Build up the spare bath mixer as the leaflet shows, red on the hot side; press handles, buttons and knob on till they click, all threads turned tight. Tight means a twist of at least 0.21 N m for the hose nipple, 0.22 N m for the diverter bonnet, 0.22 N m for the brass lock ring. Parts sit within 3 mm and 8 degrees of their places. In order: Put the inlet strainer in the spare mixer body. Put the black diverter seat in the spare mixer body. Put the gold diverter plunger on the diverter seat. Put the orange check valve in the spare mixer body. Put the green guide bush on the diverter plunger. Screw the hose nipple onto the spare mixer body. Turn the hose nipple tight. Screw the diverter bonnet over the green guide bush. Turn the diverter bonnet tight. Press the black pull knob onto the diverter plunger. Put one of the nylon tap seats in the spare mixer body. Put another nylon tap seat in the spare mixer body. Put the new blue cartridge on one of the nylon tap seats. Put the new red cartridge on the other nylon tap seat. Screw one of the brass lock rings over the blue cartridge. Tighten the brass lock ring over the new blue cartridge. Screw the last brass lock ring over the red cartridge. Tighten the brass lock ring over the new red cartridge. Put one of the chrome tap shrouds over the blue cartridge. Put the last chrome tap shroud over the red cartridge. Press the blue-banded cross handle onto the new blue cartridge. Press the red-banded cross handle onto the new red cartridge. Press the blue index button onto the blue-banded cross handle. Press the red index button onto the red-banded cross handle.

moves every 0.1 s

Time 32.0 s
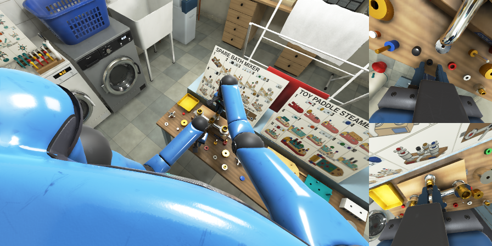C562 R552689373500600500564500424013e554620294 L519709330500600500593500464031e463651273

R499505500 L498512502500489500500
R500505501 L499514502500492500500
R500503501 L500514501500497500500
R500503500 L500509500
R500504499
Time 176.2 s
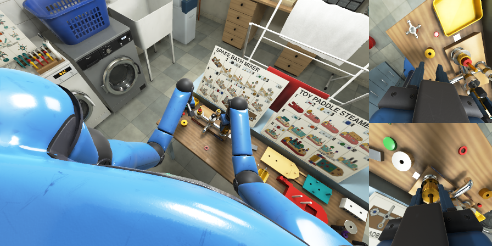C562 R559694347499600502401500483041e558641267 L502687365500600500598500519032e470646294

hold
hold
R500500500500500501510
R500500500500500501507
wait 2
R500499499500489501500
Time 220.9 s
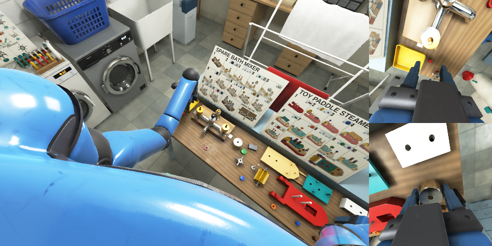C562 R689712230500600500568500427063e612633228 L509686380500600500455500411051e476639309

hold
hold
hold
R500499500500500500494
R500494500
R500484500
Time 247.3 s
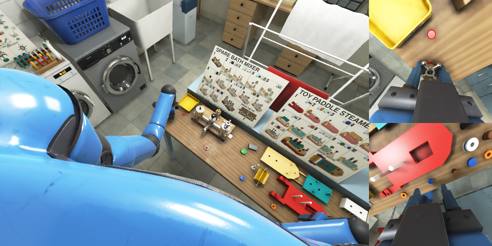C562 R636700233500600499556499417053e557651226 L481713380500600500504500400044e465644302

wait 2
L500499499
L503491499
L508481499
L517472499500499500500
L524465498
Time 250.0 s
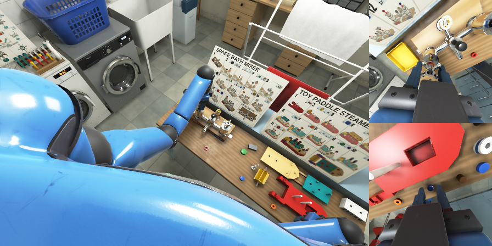C562 R636712233500600500560500420031e556651226 L524679376500600500510500400043e483637309

R500510500 L499514499
L499509499
L499508499
L499511499
L499512499
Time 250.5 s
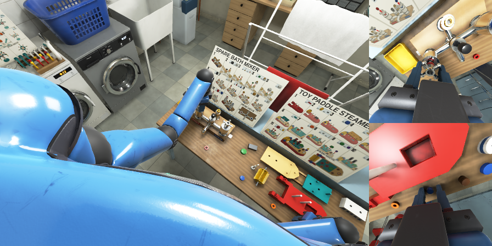C562 R636714234500600500560500420031e557651227 L525683377501600501510501401043e483637310

L499514499
hold
hold
L499510499
L499507499
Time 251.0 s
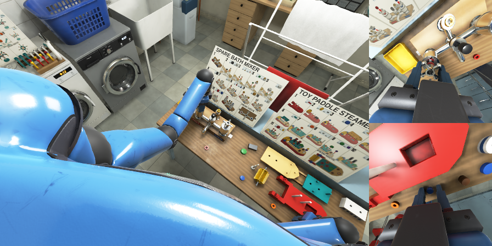C562 R636714234500600500560500420031e557651227 L525683377501600501510501401043e483637310

L499506499
hold
hold
L500502499
L500499499
hold
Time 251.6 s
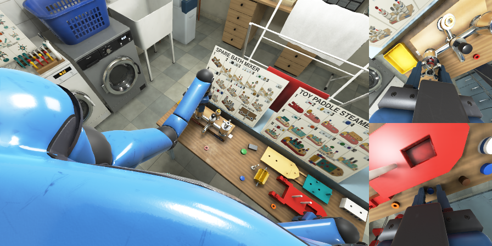C562 R636714233500600500560500420031e556651226 L525683376501600501510501401043e483637308

hold
L500500499
hold
hold
R500500500500500500477 L500500499499500500510
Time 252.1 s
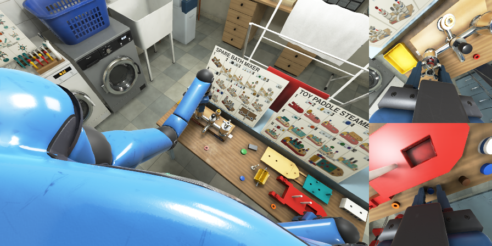C562 R636714233500600500560500420031e556651226 L525683376501600501510501401043e483637308

hold
hold
hold
hold
hold
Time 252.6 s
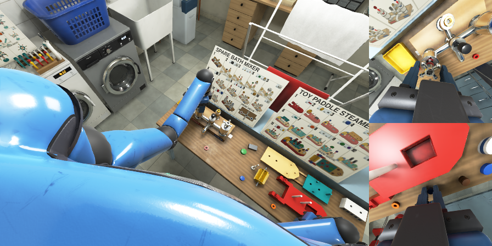C562 R636714233500600500560500420016e556651226 L524683375501600500510500401053e483637308

R500498500 L499498501
R500489500 L499489500500500501500
R500478500 L498480500
R500466502 L492476502499498500500
R501457504 L482477506499495500500
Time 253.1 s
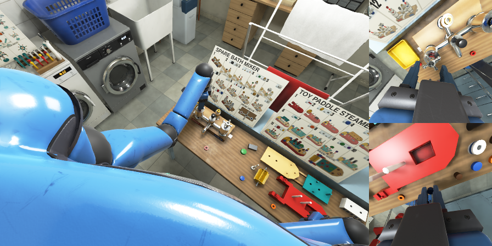C562 R636702234501600500560500420016e556651226 L522674376500600499513499401053e483636310

R503455511 L468486510500492500500
R505458520 L457499514500490500500
R507468533 L460519513499491500500
R509480545 L471535510500493501500
R510490551 L482543506500495501500
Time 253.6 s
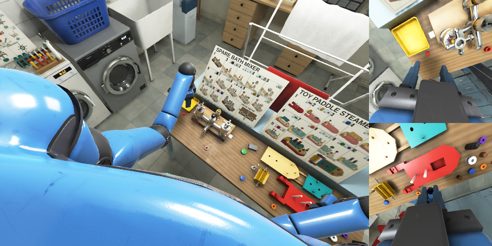C562 R640685248501600499560499420016e566651228 L504680382500600499527499404053e475638310

R509495552 L489544503500497500500
R506496553 L494543502501498500500
R503496554 L497540501
R500495554 L498533500
R496495553 L499524500
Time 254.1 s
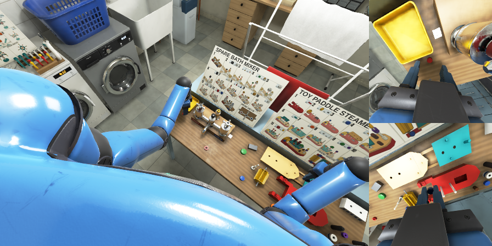C562 R641682280500600499560499420016e576648238 L500704383500600499530499405053e473639309

R493496553 L500513499500500500500
R490496552
R485495550
R480495549
R475495547
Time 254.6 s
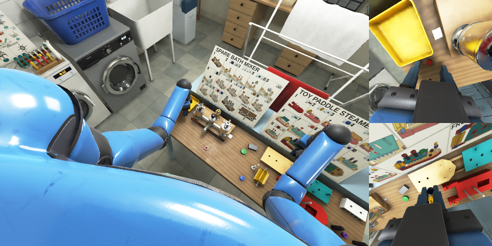C562 R633680308500600499560499420016e581644251 L500706383500600499530499405053e473639309

R471495545
R467495541
R463495537
R460495534
R458495531
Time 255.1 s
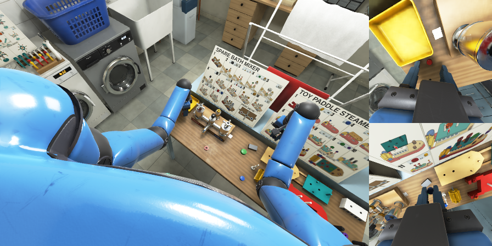C562 R613677329500600499560499420016e577641261 L501706383500600499530499405053e473639309

R455495527
R453495524
R452495521
R451496518
R449496515
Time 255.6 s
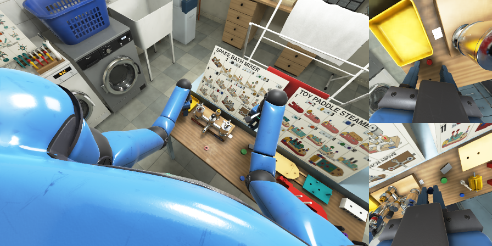C562 R586675341500600499560499420016e568640267 L501706383500600499530499405053e473639309

R449496513
R450496511
R451496509
R461497506
R474499504
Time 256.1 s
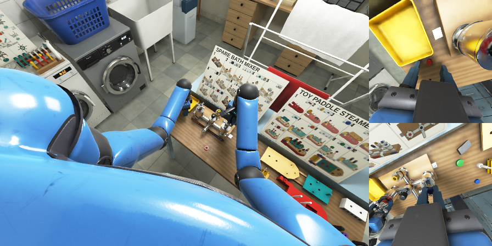C562 R561673346500600500560499420016e559639270 L501706383500600499530499405053e473639309

R487500501
hold
hold
hold
R500503502 L500500500500500500478
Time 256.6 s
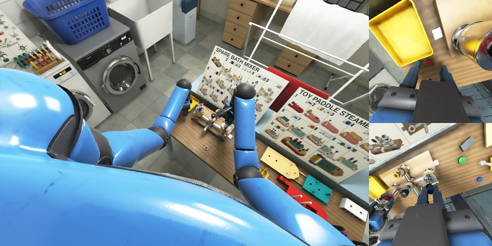C562 R559673347500600500560500420016e558639271 L500706383500600499530499405053e473639309

R500506503
R500507502
R500507501 L500499500
R500507500
R500509499 L500501500
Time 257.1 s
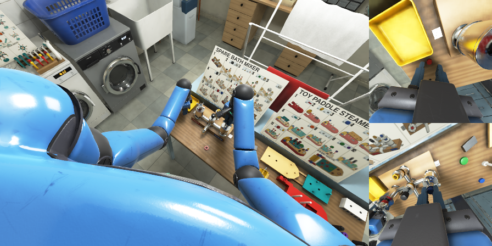C562 R559676348500600500560500420016e558639271 L501706383500600499530499405031e473639309

R500511500 L499509502
R500511500 L499516503501499500500
R500513500 L499519502
R500514500 L500518502
R500514500 L501511503
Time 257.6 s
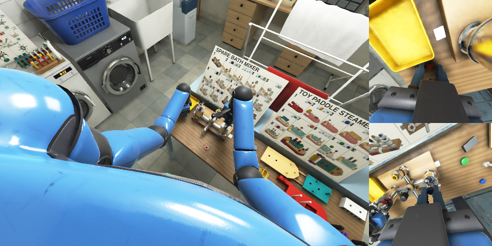C562 R560678349500600500560500420016e558639272 L500714384500600500531500405031e474639311

hold
R500509500
R500506500
hold
hold
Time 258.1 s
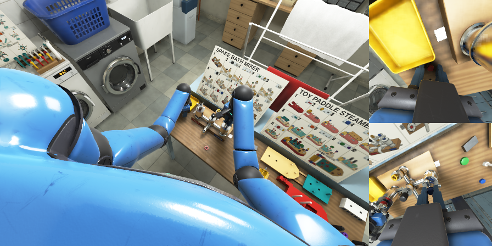C562 R559677348500600500560500420016e558639271 L500714384500600500531500405031e473639311

L500500500
hold
R500505500
R500502500
R500500500
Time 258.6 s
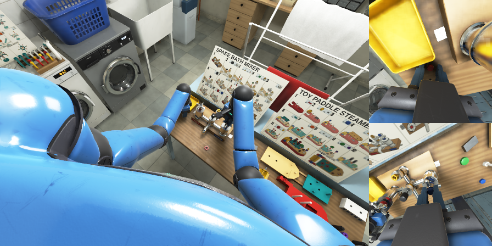C562 R559677348500600500560500420016e558639270 L500714384500600500531500405031e473639310

hold
R500501500
hold
hold
hold
R500501500500500500512 L500500501500500500477
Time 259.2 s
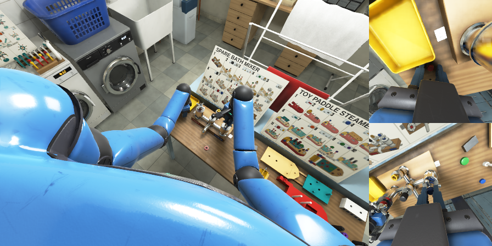C562 R559677347500600500560500420016e558640270 L500714384500600500531500405031e473639310

L500500500
hold
hold
L500500500
hold
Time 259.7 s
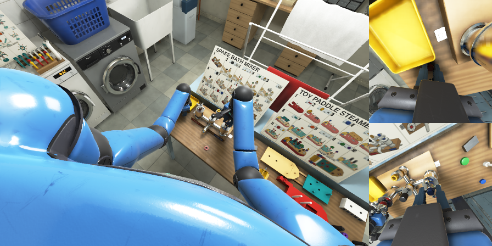C562 R559678347500600500560500420028e558640270 L500714383500600500531500405017e473639310

hold
hold
R502495501 L500495500
R507488503 L500486500
R519487507 L501475499
R535494513 L501465499
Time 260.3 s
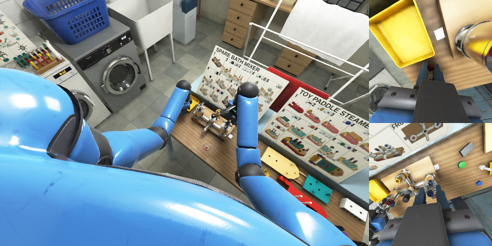C562 R566674350500600500560500420028e560638272 L501706383500600501531501405016e473639309

R542508516 L503460499
R540525514 L505458499
R531531511 L507457498
R520525508 L510457497
R511516504 L517458495
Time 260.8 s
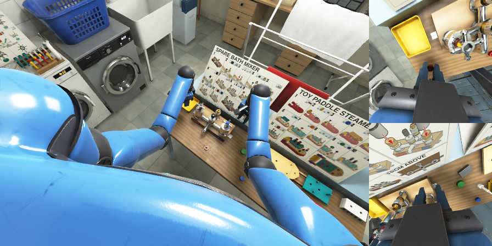C562 R582685356500600499560500420028e567634278 L503685383500600501531501405016e474639309

L526462491
L533470489
R500500500 L539481488
L536493490
L524504493
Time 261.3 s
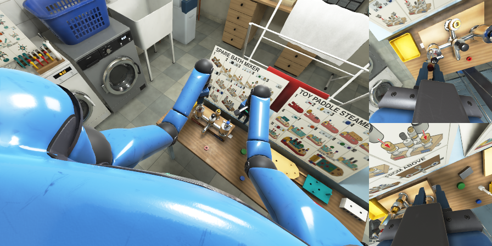C562 R583687357500600500560500420028e567634278 L521671377499600500531500405016e483635311

L512507497500499499500
hold
hold
hold
L500500499
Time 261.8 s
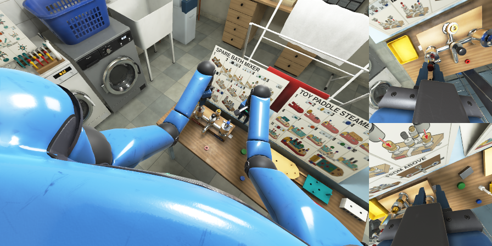C562 R583687357500600500560500420028e567634278 L525673377500600500532500405016e484635311

hold
L501500500
L501501500
hold
hold
hold
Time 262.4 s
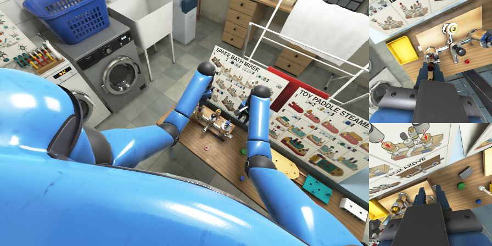C562 R583687357500600500560500420028e567634278 L525674376500600500532500405016e484635310

R501500500 L499501498
L498503496
L499505497
R500499499 L500507499
L500508500
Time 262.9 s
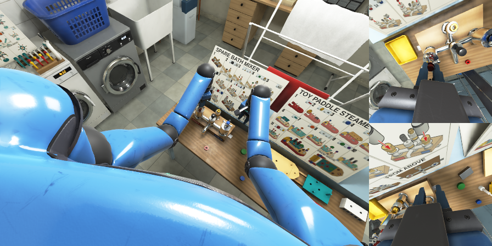C562 R583687357500600500560500420028e567634278 L524675375500600500532500405016e483636309

L500508500
L499508499
L499510499
L499512499
L499513499
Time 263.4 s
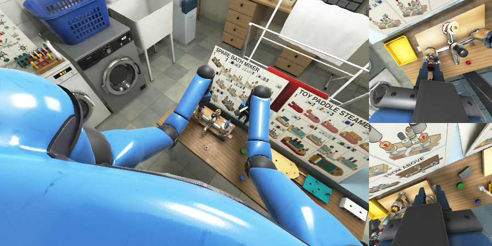C562 R583686357500600500560500420028e568634279 L525677377500600501532501405016e484636310

R500501502 L499514499
L499513499
L499510499
L499507499
L499506499
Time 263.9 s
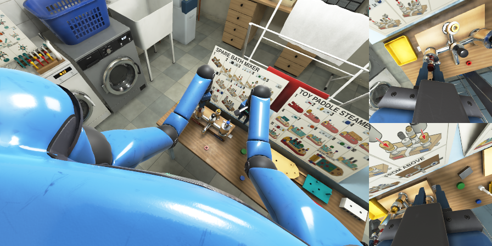C562 R583687357500600500560500420028e567634279 L525677376501600501532501405016e484636310

hold
hold
L499502499
L499499499
hold
L499500499
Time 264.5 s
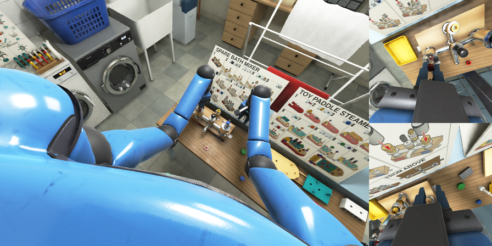C562 R583687356500600500560500420028e567634278 L524677375500600500532500405016e483636309

hold
hold
hold
hold
L499500499499500501534
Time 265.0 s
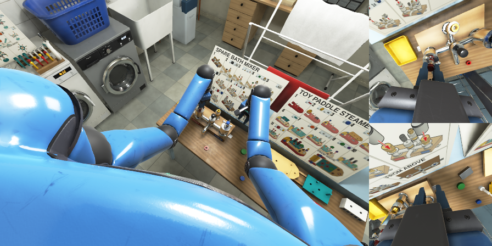C562 R583687356500600500560500420028e567634278 L524677376500600500532500405016e483636309

hold
hold
hold
hold
hold
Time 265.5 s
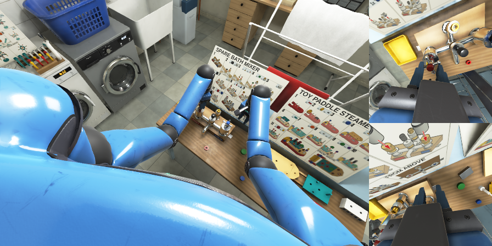C562 R583687357500600500560500420028e567634278 L524677375500600500532500405040e483636309

hold
hold
L499496500
L496489500
L486488498
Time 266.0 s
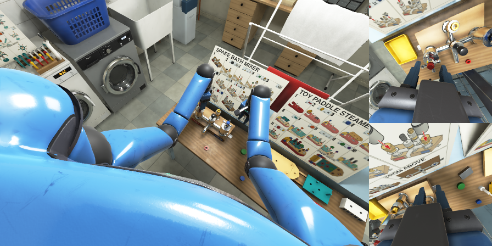C562 R583687356500600500560500420028e567634278 L523675375500600500532500405050e483636309

L470495496
L461505491
L461513484
L465519478
L471520473
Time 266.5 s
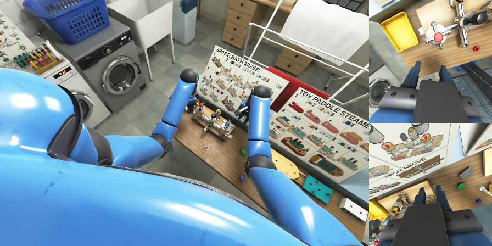C562 R583687356500600500560500420028e567634278 L507678370500600500532500405050e473644299

L480517474
L487512481
L493507488
L497503495
hold
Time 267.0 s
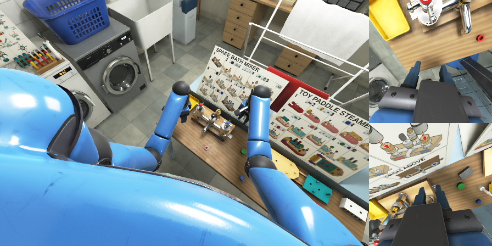C562 R583687357500600500560500420028e567634278 L498685360500600500532500405050e467648290

hold
hold
hold
hold
hold
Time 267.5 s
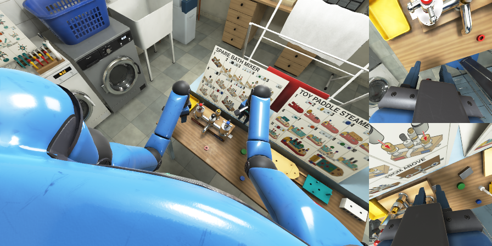C562 R583687357500600500560500420028e567634278 L498685360500600500532500405050e467648290

hold
hold
hold
hold
hold
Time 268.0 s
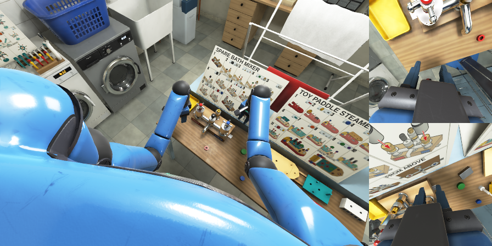C562 R583687357500600500560500420028e567634278 L498685360500600500532500405050e467648290

done
